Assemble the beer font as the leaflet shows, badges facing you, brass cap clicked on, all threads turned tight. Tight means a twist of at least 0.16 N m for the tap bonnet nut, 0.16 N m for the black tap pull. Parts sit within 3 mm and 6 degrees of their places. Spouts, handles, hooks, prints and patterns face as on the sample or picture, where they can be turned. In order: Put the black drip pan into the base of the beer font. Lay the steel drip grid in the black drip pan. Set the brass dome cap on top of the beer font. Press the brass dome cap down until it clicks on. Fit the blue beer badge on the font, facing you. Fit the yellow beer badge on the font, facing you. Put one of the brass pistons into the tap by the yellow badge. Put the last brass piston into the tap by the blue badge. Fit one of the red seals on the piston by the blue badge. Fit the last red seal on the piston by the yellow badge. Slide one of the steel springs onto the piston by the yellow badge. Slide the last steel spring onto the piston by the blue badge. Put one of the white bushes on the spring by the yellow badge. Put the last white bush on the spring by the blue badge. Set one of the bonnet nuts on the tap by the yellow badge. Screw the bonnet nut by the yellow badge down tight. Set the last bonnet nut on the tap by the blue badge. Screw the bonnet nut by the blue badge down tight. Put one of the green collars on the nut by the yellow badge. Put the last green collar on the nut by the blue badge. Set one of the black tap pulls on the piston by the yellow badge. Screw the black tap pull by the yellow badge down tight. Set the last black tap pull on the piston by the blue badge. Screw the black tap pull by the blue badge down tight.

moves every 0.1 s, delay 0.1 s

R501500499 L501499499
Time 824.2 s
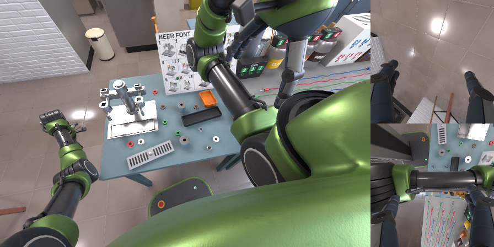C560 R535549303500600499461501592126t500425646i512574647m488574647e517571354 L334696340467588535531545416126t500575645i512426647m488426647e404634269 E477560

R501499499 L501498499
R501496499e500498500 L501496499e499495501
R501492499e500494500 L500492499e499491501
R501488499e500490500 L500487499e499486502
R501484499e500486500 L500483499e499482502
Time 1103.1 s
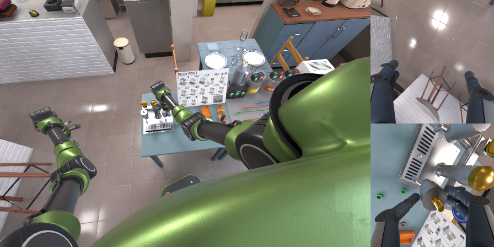C563 R465716382476596515419472551049t500466646i512533647m488533647e513638313 L329695331466588533536545418126t500575645i512426647m488426647e402633264 E473563

R502499502500433499500
R501499502500433499500
R501499501500433499500
R500499501501433500500
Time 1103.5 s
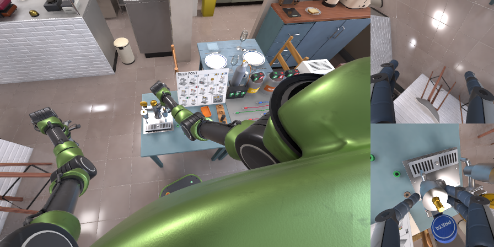C563 R465716382473596496405472486049t500466646i512533647m488533647e512638313 L329695331466588533536545418126t500575645i512426647m488426647e402633264 E473563

R500499501501435500500
R501499501501442500500
R501499500501453499500
R501500500501471500500
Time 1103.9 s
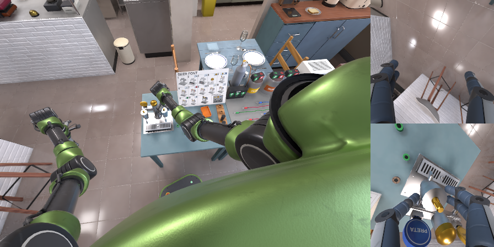C563 R465716383482596479438472427049t500466646i512533647m488533647e513639313 L329695331466588533536545418126t500575645i512426647m488426647e402633264 E473563

hold
R501499499500496500500
hold
R501499499500500500500
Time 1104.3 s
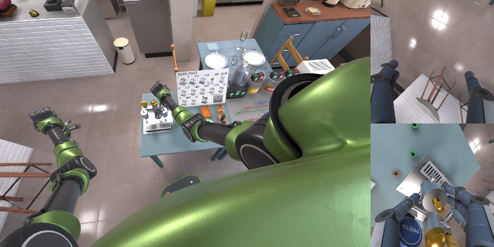C563 R465716383485596477447473420049t500466646i512533647m488533647e513639312 L329695331466588533536545418126t500575645i512426647m488426647e402633264 E473563

Rt500505500i500496500m500495500
Rt500506500i500495500
R502499499500501500500t500506500i500495500m500494500
R502499499500502500500t500501499i500499500m500499499
Rt500507498i500496499m500495499
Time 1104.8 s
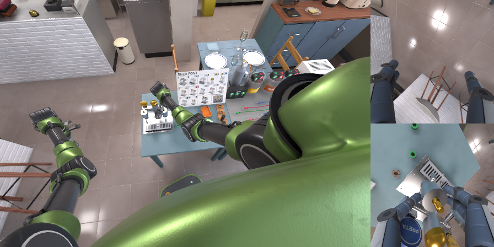C563 R465716383485596477446473420043t500470646i512530647m488530647e513639312 L329695331466588533536545418126t500575645i512426647m488426647e402633264 E473563

R501499499500502500500t500513496i500491498m500490497
R501499499500503500500t500518495i500487497m500486497
R502499499500513500500
R502498498500526501500m500486497
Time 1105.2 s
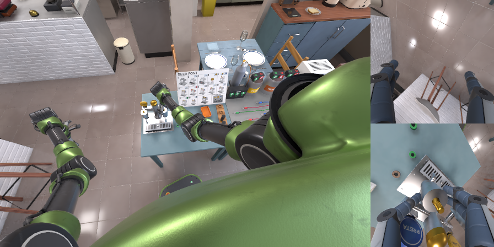C563 R465716383485596478444473422040t500472645i512529646m488529646e513639312 L329695331466588533536545418126t500575645i512426647m488426647e402633264 E473563

R502498497500543501500
R503499497500556501500
R502499496499564501500
R502499496499566501500
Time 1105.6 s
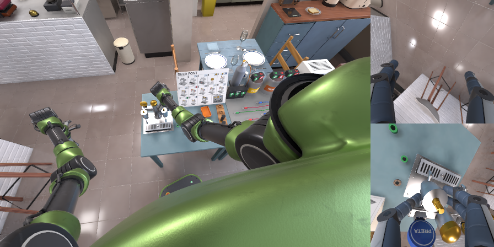C563 R465716382474596492409472470040t500472645i512528646m488529647e513639312 L329695331466588533536545418126t500575645i512426647m488426647e402633264 E473563

R501499496499567500500
R501499497499567500500
R500498497499567500500
R500499497500567501500
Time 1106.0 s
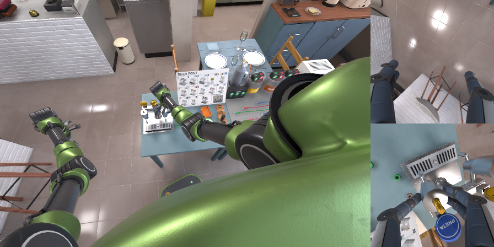C563 R465716382475596511411473536040t500472645i512529646m488529647e512638313 L329695331466588533536545418126t500575645i512426647m488426647e402633264 E473563

R500499498500567501500
R500499498500567501500
R499498499500567501500
R499499499500567501500
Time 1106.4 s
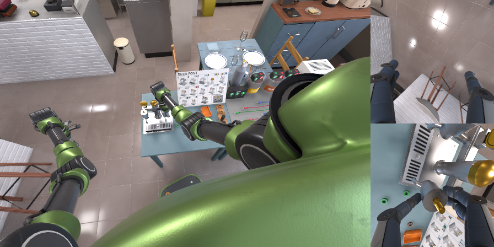C563 R464716381491596526465473589040t500472645i512529646m488529647e512638314 L329695331466588533536545418126t500575645i512426647m488426647e402633264 E473563

R499499500500567501500
R500499500500567501500
R500498501501567501500
R500499501501567501500
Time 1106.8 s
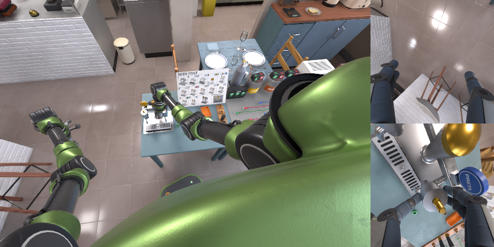C563 R464716381513596524540473587040t500472645i512529646m488529647e513638314 L329695331466588533536545418126t500575645i512426647m488426647e402633264 E473563

R501499502501567501500
R501499502501567501500
R502499502501567501500
R502499502501566500500
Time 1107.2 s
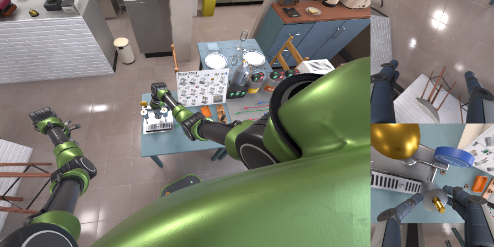C564 R463716382527596506593472522040t500472645i512528646m488528647e513639313 L329695331466588533536545418126t500575645i512426647m488426647e403633264 E473563

R503499501501558500500
R503499501501547500500
R503499500501530500500
hold
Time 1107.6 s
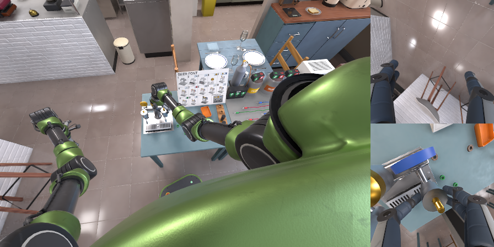C564 R463716382526596490591472469040t500472645i512528646m488528647e514639312 L329695331466588533536545418126t500575645i512426647m488426647e403633264 E473563

hold
hold
hold
Rt500508498i500494498m500493498
R502499498501499499500t500499500i500499500m500499500
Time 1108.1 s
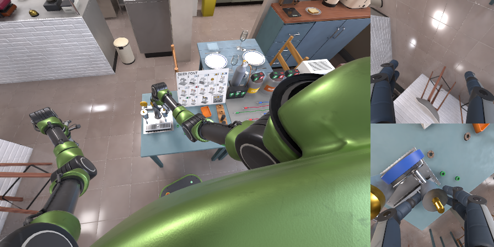C564 R463716382525596488588472461040t500471645i512528646m488528647e514639312 L329695331466588533536545418126t500575645i512426647m488426647e402633264 E473563

R502499498501498499500t500499500i500502500m500502500
R502499498501496500500t500498500i500503500m500503500
R502499499501486500500t500497500i500504500m500504500
R502499498500473500500t500498500
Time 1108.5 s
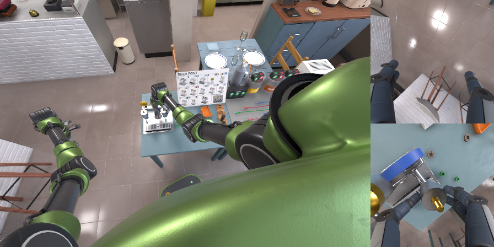C563 R463716382526596490590472466046t500467645i512531647m488531647e514640312 L329695331466588533536545418126t500575645i512426647m488426647e402633264 E473563

R502499498500456499500
R502499497500444499500
R501499497500437500500
R502499497500434500500
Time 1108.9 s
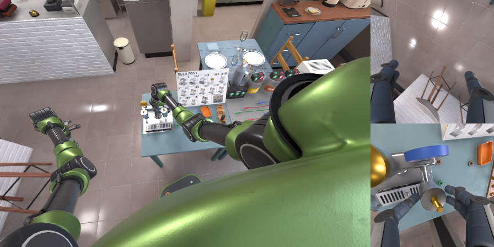C563 R464716382527596509590472532049t500466645i512533647m488533647e513639313 L329695331466588533536545418126t500575645i512426647m488426647e402633264 E473563

R502499497500433500500
R503499497500433500500
R503499498500433500500
R504499498500433500500
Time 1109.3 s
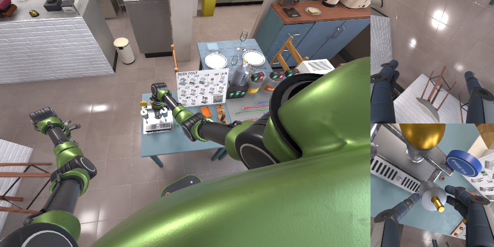C563 R464716382511596526538472588049t500466645i512533647m488533647e513639313 L329695331466588533536545418126t500575645i512426647m488426647e402633264 E473563

R504500499500433500500
R504500499500433499500
R503499500500433499500
R503499500500433499500t500499500
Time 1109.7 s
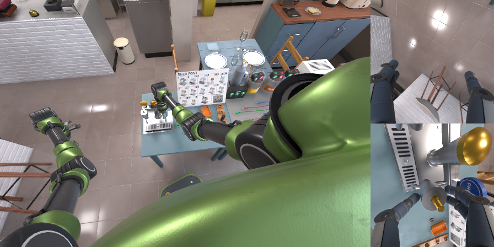C563 R464716382489596526462472588049t500466645i512533647m488533647e513638313 L329695331466588533536545418126t500575645i512426647m488426647e402633264 E473563

R503499500500433499500
R503499500500433499500
R503499501500433499500
R502499501500433499500
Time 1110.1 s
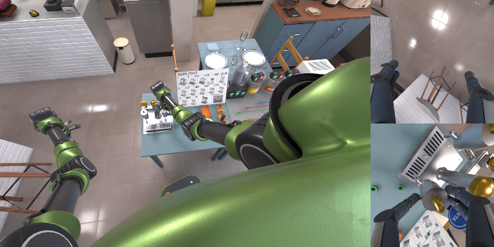C563 R465716382475596513414472543050t500466645i512533647m488533647e512638313 L329695331466588533536545418126t500575645i512426647m488426647e402633264 E473563

R502499502500433499500
R501499501500433499500
R500499502500434500500
R500499501501435500500
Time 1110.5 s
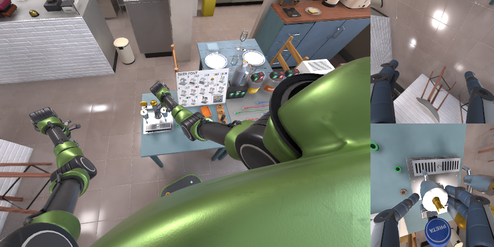C563 R465716382474596490410472467050t500466645i512533647m488533647e512638313 L329695331466588533536545418126t500575645i512426647m488426647e402633264 E473563

R500499501501442500500
R501499500501453500500
R501499500501471500500
hold
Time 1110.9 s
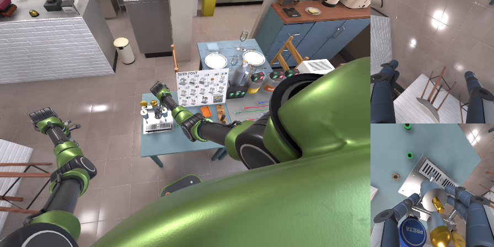C563 R465716383485596477446472421050t500466645i512533647m488533647e513639313 L329695331466588533536545418126t500575645i512426647m488426647e402633264 E473563

R501499499500496500500
hold
R501499499500500500500
Rt500504500i500496500m500496500
Rt500505500i500495500m500495500
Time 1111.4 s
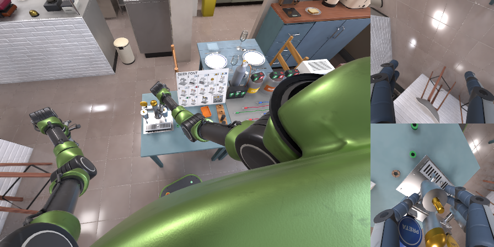C563 R465716383485596477447472420050t500466645i512533647m488533647e513639312 L329695331466588533536545418126t500575645i512426647m488426647e402633264 E473563

R501499499500501500500t500505500i500495500m500495500
R501499499500502500500t500505500i500495500m500499500
Rt500504499i500497499m500497499
R502499499500502500500t500511497i500492498m500490498
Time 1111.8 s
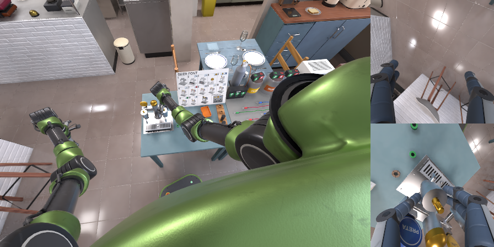C563 R464716383485596477446473420042t500470646i512529647m488530647e513639313 L329695331466588533536545418126t500575645i512426647m488426647e402633264 E473563

R502499499500504500500t500519494i500486496m500484496
R502499499500514500500t500520493i500484495m500483495
R502499498500528501500t500520494i500483496m500482495
R502499497500545501500
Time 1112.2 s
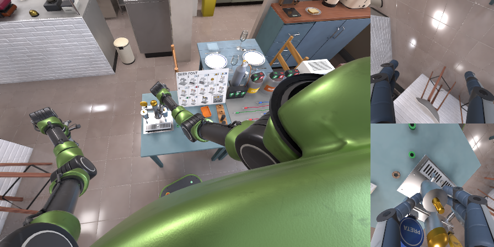C563 R465716383483596479438473426039t500472644i512528646m488529647e513639312 L329695331466588533536545418126t500575645i512426647m488426647e402633264 E473563

R503499497500559501500i500484496
R502499496499567500500
R502499496499570500500
R501499496499570501500
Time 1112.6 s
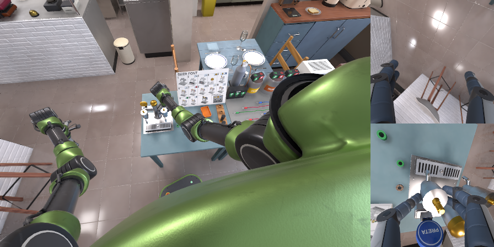C563 R465716382473596495405473483039t500472645i512528646m488528647e512639313 L329695331466588533536545418126t500575645i512426647m488426647e402633264 E473563

R501499497500570501500
R500499497500570501500
R500499497500570501500
R500499498499571501500
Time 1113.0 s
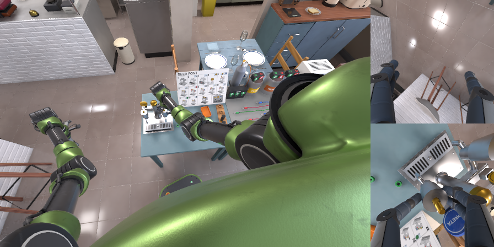C563 R464716382479596518424472559039t500472645i512528646m488529647e512638313 L329695331466588533536545418126t500575645i512426647m488426647e402633264 E473563

R500499499500571501500
R501499501500572501500
R502499501500572501500
R503499501500573502500i500487496m500479493
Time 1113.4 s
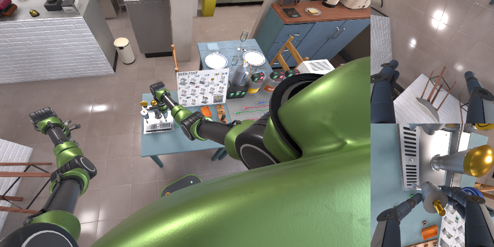C563 R464716381499596528493472596038t500473644i512525646m488530647e513638314 L329695331466588533536545418126t500575645i512426647m488426647e403633264 E473563

R503500501500573502500
R503500501501573501500
R503500500501571501500
R501500502502562501500i500484495m500482495
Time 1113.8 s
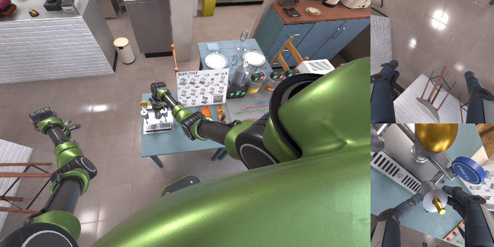C563 R464716381521596518568473568039t500472644i512529647m488527646e513638313 L329695331466588533536545418126t500575645i512426647m488426647e403633264 E473563

R499500504502551501500i500481495m500486497
R499500505502532500500
R500500505502516500500i500480494m500489497
hold
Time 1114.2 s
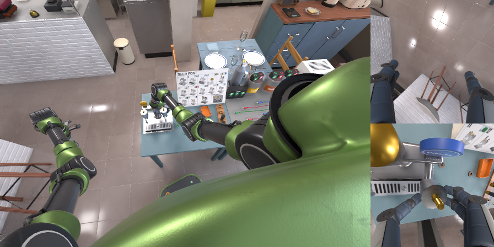C563 R463716381527596504593472523037t500473644i512530647m488524646e513639314 L329695332466588533536545418126t500575645i512426647m488426647e402633265 E473563

hold
hold
R501498506t500509498i500489498m500495499
Rt500499500i500500501m500500501
Rt500499500i500501500m500502500
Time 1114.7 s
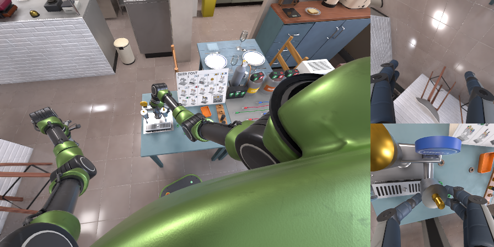C563 R463716381527596504594473521038t500472644i512531648m488524646e513639314 L329695332466588533536545418126t500575645i512426647m488426647e402633265 E473563

R501497505502501500500t500498500i500503500m500503500
Rt500498500i500503499m500503499
Rt500494500i500506499m500507499
Rt500492501i500503500m500508500
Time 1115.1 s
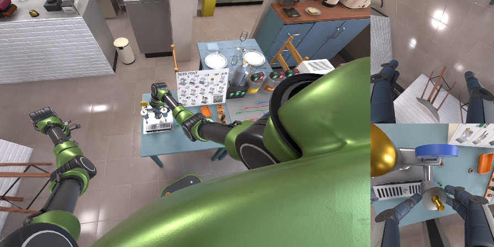C563 R463716382527596505594472519045t500469644i512534647m488529646e513639313 L329695331466588533536545418126t500575645i512426647m488426647e402633264 E473563

Rt500494501i500502500
Rt500498501m500503501
R501498500
R501492500
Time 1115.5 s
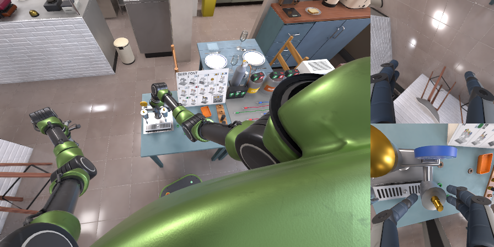C563 R463716382527596505594472519057t500463646i512536647m488536647e513639313 L329695331466588533536545418126t500575645i512426647m488426647e402633264 E473563

R501483500
R502472499
R502464499
R502464499500501500500
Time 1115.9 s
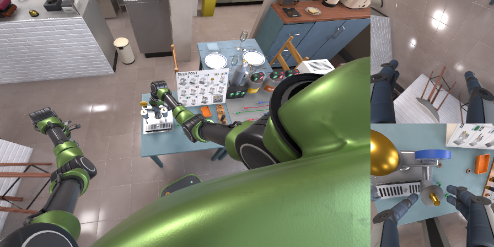C563 R463709382527596506594472519056t500463646i512536647m488536647e514640311 L329695331466588533536545418126t500575645i512426647m488426647e402633264 E473563

R503470499500504501500
R510479501500513503500
R519487504499522505500
R534499507500530507500
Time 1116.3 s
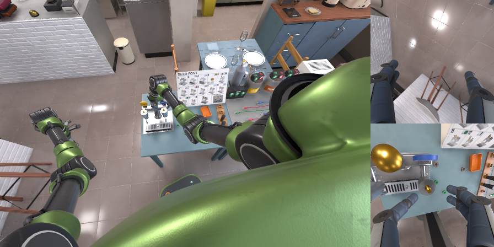C563 R465700382526597503596474511056t500463646i512536647m488536647e517642310 L329695331466588533536545418126t500575645i512426647m488426647e402633264 E473563

R546512506500534507500
R550530502501533507500
R544545496501530506500
R534556491502526505500
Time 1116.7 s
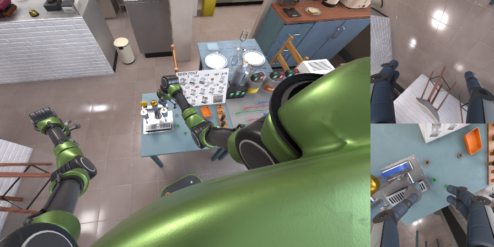C563 R481708383516599494594483469056t500463646i512536647m488536647e527648303 L329695331466588533536545418126t500575645i512426647m488426647e402633264 E473563

R525562487502523505500
R516564485503520504500
R510564483503519504500
R504561482504520504500
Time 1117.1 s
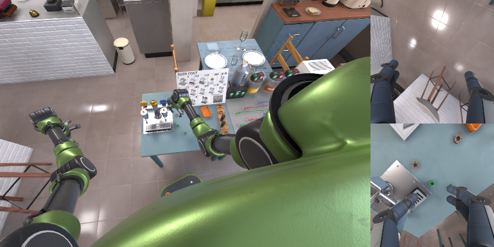C563 R487727380510599493584488447056t500463646i512536647m488536647e532652296 L329695331466588533536545418126t500575645i512426647m488426647e402633265 E473563

R501556482504521504500
R499541487503518503500
R499525491503514502500
R499511496502508502500
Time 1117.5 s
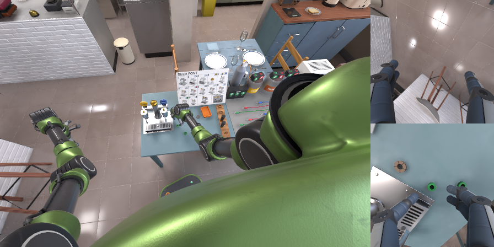C563 R487745374505600495570493429056t500463646i512536647m488536647e532652294 L329695331466588533536545418126t500575645i512426647m488426647e402633265 E473563

R500504498501504501500
hold
hold
hold
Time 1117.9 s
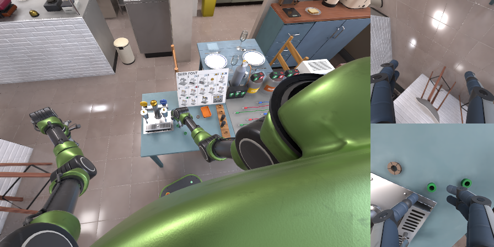C563 R487747374503600496566495425056t500463646i512536647m488536647e532653293 L329695331466588533536545418126t500575645i512426647m488426647e402633265 E473563

R501504499t500504500i500495500m500495500
R500510499t500512500i500488500m500488500
R500517499t500508499i500493499m500494499
R500521499t500502500m500497500
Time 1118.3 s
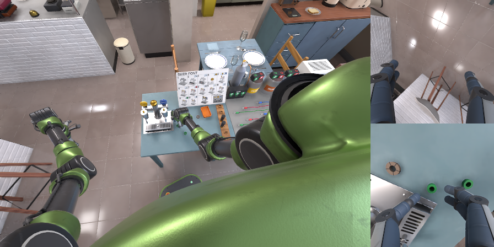C563 R487750374503600496566495425040t500471646i512528647m488528647e531652295 L329695331466588533536545418126t500575645i512426647m488426647e402633265 E473563

R500520500501500500500t500504499i500496499m500497499
R501516500t500514496i500488497m500489497
R501510500t500503500i500497500m500497500
R501504499t500505499i500496500m500495500
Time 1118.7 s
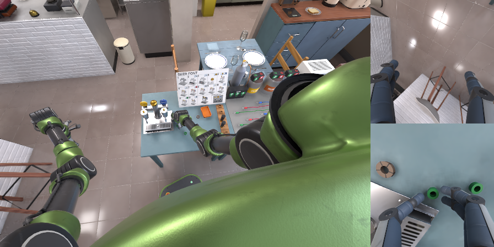C563 R487757374504600497566495425027t500478644i512522645m488523645e529650299 L329695331466588533536545418126t500575645i512426647m488426647e402633264 E473563

Rt500495502i500503502m500502502
Ri500502501
hold
Rt500503501i500496500m500496500
R501499499i500495500m500494500
